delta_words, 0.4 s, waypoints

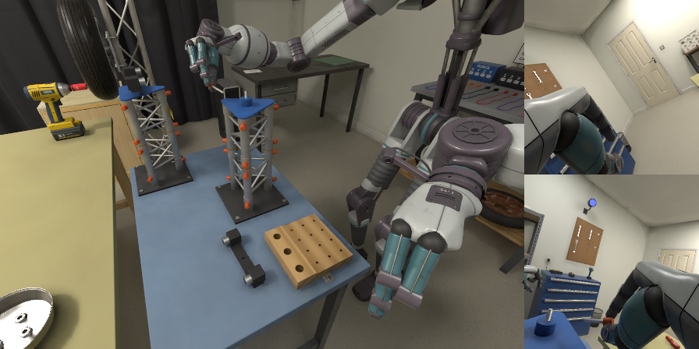R -150 192 690, 18 71 -68, -29 -62 -73, 1, tips 22 42 153, 25 71 155, 9 56 79. L 152 310 154, -36 82 -44, 52 57 64, 10, tips 21 -36 153, 23 -80 155, 8 -54 93. Base. Camera 1283, 0 60 80, 100 1 0

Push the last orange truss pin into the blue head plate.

R left 46 down 57 away 57 tipnear 1 cw 2 tipright 15 close 1t502508498i500493498m500500500 L right 0 tipaway 0 open 1t500500500i500500500m500500500
